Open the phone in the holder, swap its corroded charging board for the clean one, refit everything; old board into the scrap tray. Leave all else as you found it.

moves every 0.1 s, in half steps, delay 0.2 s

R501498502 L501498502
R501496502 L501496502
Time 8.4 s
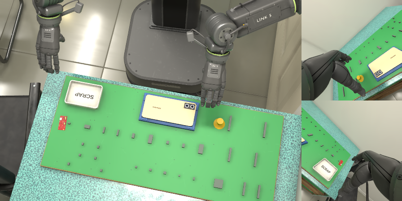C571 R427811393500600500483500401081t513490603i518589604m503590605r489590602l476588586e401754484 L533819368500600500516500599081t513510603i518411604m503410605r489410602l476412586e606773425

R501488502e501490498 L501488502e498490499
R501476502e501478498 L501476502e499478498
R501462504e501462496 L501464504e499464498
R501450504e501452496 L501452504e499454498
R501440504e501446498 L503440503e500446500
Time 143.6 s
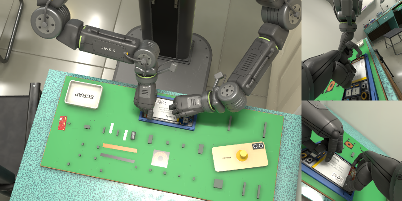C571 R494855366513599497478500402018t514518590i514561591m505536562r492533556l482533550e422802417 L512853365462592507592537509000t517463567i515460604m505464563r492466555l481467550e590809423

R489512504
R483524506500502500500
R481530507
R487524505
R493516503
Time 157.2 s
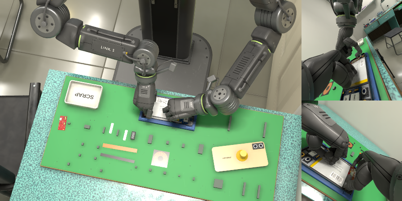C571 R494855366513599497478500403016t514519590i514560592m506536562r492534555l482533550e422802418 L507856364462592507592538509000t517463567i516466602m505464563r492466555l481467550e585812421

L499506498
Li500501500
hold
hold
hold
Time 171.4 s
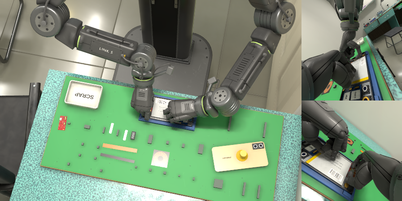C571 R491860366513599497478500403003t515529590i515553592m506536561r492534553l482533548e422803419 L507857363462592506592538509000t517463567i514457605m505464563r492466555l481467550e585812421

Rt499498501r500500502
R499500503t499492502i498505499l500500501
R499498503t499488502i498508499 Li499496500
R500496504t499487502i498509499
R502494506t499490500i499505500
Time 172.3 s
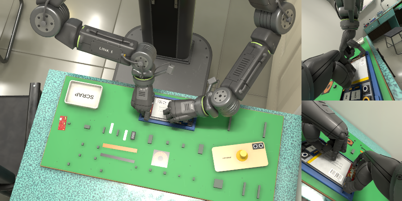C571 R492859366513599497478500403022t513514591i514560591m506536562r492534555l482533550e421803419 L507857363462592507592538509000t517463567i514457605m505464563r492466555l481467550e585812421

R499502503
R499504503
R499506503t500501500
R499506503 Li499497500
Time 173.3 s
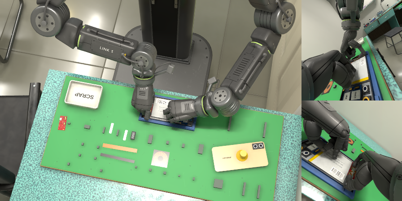C571 R492860367513599497478500403016t514519590i514560591m506536562r492534555l482533550e422803420 L507857363462592506592538509000t517463567i514457605m505464563r492466555l481467550e585812421

Rt500501499i500499499
Rt500504498i501496498m500500499r500500499l500500499
Rt500507498i501494497m500500497r500500497l500500498
Ri501493497l501500498 Li499497500
Rt500507498m500500497l501500498
Rm500500497r500500498l501500498
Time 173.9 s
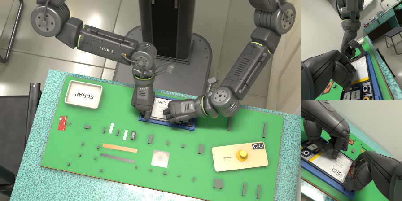C571 R492860367513599497478500403015t514520591i514558591m506536560r492534554l482533549e422803420 L507857363462592506592538509000t517463567i514458605m505464563r492466555l481467550e585812421

Rr500500498l500500498
Rm500500497r500500498l500500498
Rr500500498l500500498
Rm500500497r500500498
Rr500500498l500501498
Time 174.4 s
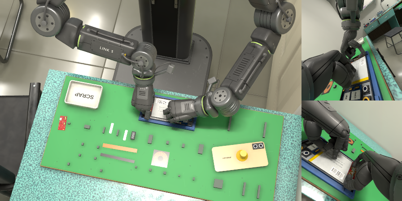C571 R492860367513599497478500403015t514520591i514558591m506536555r492534550l482533545e422803420 L507857363462592506592538509000t517463567i514458605m505464563r492466555l481467550e585812421

Rm500501498
Rr499501499
Rm500501499r499501499l500501499
hold
Rr500501499
Rr500501499
Rr500501499
Rr500501499
hold
Rr500501500
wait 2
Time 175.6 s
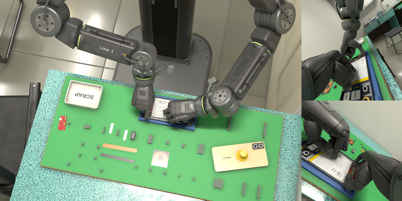C571 R492860367513599497478500403015t514520591i514558591m506538553r492536547l482535543e422803420 L507857363462592506592538509000t517463567i514458605m505464563r492466555l481467550e585812421

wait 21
Ri501493498
hold
hold
hold
hold
hold
L499502503
L499504503
L499506503
L499508503
hold
L498508501
hold
hold
Ri501492497
hold
R500500500504500499500
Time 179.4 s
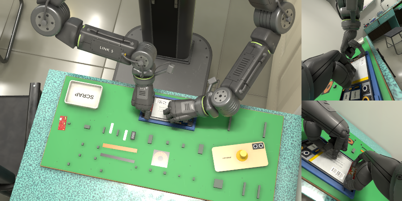C571 R492860367513599497478500403015t514520591i514558592m506538553r492536547l482535543e422803420 L507857363461592506592538509000t517463567i514457605m505464563r492466555l481467550e584812421

R500500500506500500500
R500498500508500499500
R500498500508500499500
R498498501509500496500t500507497 Li499496500
R498498501509500496500
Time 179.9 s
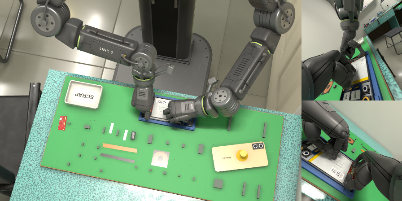C571 R492860367513599501478504403014t514521591i514557592m506538553r492536547l482535543e422803419 L507857363461592506592538509000t517463567i514458605m505464563r492466555l481467550e584812421

R498498501509500496500t501507498
R500498500508500499500
R501498502508500499500i501492497
R501498502508500499500t500501500
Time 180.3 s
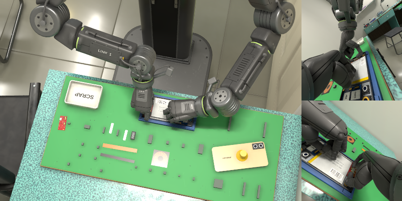C571 R492859367515599506478509403007t515527589i514556592m506538553r492536547l482535543e422802419 L507857363461592506592538509000t517463567i514458605m505464563r492466555l481467550e584812421

R499498503t500502499
Rt500503500i500497500
Rt500496502i499503503m500500502r500499502l500500501
Rt500497502m500499507r500498506l500498505
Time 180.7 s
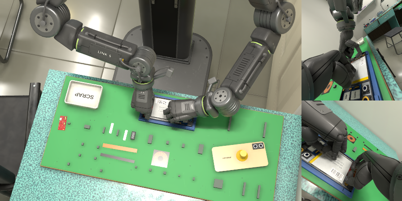C571 R492859367515598509478513403001t515530588i516548589m506538553r492536547l482535543e422802418 L507857363461592506592538509000t517463567i514457605m505464563r492466555l481467550e584812421

hold
Rm500501506
R498498494492500496500m500500504
R496498489480500492500m500500502r500500502l501500501
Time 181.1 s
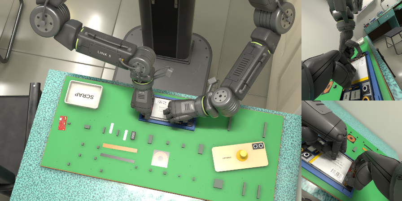C571 R492859367515598509478513403005t515527590i515552592m506537559r492534553l482533548e422802418 L507857363461592506592538509000t517463567i514457605m505464563r492466555l481467550e584812421

R495502487475500490500l501500501
R495508491478500491500m500500501l500500501
R496510495r500500501l500500501
Rl500500501
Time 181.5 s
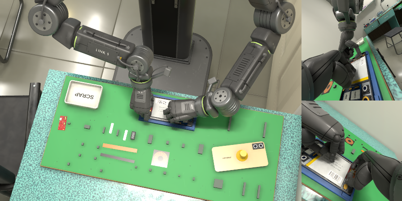C571 R492859365520598498478503402005t515527590i515552592m506537561r492534554l482533549e420803421 L507857363461592506592538509000t517463567i514457605m505464563r492466555l481467550e584812421

hold
hold
Rt500503501i500497501
Rt500504501i501496501
Rt500504500
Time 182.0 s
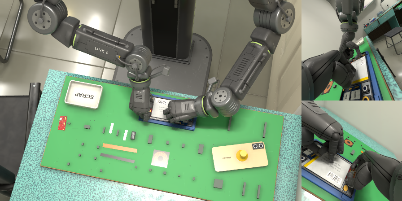C571 R491860364521598496478500402005t515527590i515551591m506537562r492534555l482533550e419804421 L507857363461592506592538509000t517463567i514457605m505464563r492466555l481467550e584812420

Rt500504500i501495500
Rt500499500i500495500
Rt500500499i500499499 Li499496500
Rt500503497i500497497m500500499l500500499
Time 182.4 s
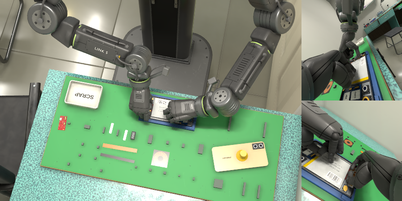C571 R491860364521598495478500402000t515530591i516547592m506537562r492534555l482533550e419804421 L507857363461592506592538509000t517463567i514457605m505464563r492466555l481467550e584812420

Rt501507496i501495496m500500497r500500497l501500498
Rt501508496i501493496
Rm500500497l501500498
Rm500500497r500500498l501500498
Rr500500498
